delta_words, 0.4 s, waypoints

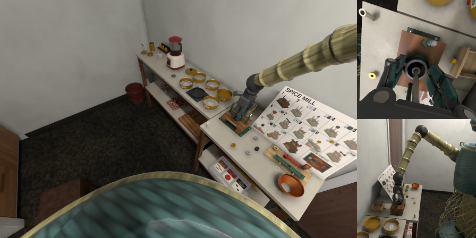R 380 629 570, -1 100 1, 81 0 58, 61. Camera 729, 0 77 64, 100 0 0

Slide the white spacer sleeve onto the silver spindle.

R left 8 up 99 near 2
